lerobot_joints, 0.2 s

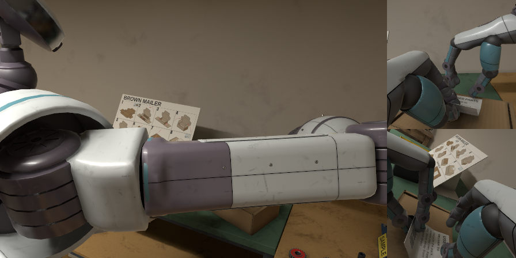R joints -55 128 63 93 148 -35 -69, 764 -165 959, 8 27 -96, 28 92 28, 32, tips 21 32 153, 30 84 155, 6 84 155. L joints 52 5 -53 115 -32 -84 84, 695 -151 948, 59 -32 -74, -78 -46 -42, 0, tips 21 -47 153, 29 -61 154, 6 -61 154. Torso joints 449. Base. Camera -109 -595 1470, 74 58 -34, 62 -78 3
{"right_j1.pos": -54.5, "right_j2.pos": 127.9, "right_j3.pos": 63.3, "right_j4.pos": 93.0, "right_j5.pos": 147.6, "right_j6.pos": -34.6, "right_j7.pos": -69.4, "right_grip.pos": 27, "right_thumb_x.pos": 21.1, "right_thumb_y.pos": 31.9, "right_thumb_z.pos": 153.2, "right_index_x.pos": 29.6, "right_index_y.pos": 83.6, "right_index_z.pos": 154.6, "right_middle_x.pos": 6.1, "right_middle_y.pos": 84.2, "right_middle_z.pos": 154.7, "left_j1.pos": 52.4, "left_j2.pos": 5.1, "left_j3.pos": -52.7, "left_j4.pos": 115.3, "left_j5.pos": -31.9, "left_j6.pos": -84.2, "left_j7.pos": 83.7, "left_grip.pos": 0, "left_thumb_x.pos": 21.1, "left_thumb_y.pos": -47.1, "left_thumb_z.pos": 153.0, "left_index_x.pos": 29.4, "left_index_y.pos": -60.9, "left_index_z.pos": 154.0, "left_middle_x.pos": 6.1, "left_middle_y.pos": -60.8, "left_middle_z.pos": 153.5, "t1.pos": 448.5, "forward.pos": 0.0, "left.pos": 0.0, "turn_left.pos": 0.0}

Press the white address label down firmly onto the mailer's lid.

{"right_j1.pos": -55.4, "right_j2.pos": 128.4, "right_j3.pos": 63.3, "right_j4.pos": 93.5, "right_j5.pos": 147.4, "right_j6.pos": -33.0, "right_j7.pos": -69.5, "right_grip.pos": 26, "right_thumb_x.pos": 21.1, "right_thumb_y.pos": 31.2, "right_thumb_z.pos": 153.2, "right_index_x.pos": 29.6, "right_index_y.pos": 83.7, "right_index_z.pos": 154.7, "right_middle_x.pos": 5.7, "right_middle_y.pos": 83.5, "right_middle_z.pos": 154.9, "left_j1.pos": 52.3, "left_j2.pos": 5.2, "left_j3.pos": -52.7, "left_j4.pos": 115.2, "left_j5.pos": -31.9, "left_j6.pos": -84.1, "left_j7.pos": 83.8, "left_grip.pos": 0, "left_thumb_x.pos": 24.3, "left_thumb_y.pos": -55.0, "left_thumb_z.pos": 150.8, "left_index_x.pos": 28.8, "left_index_y.pos": -53.8, "left_index_z.pos": 150.7, "left_middle_x.pos": 6.1, "left_middle_y.pos": -60.4, "left_middle_z.pos": 153.4, "t1.pos": 448.5, "forward.pos": -0.1, "left.pos": 0.0, "turn_left.pos": 0.0}
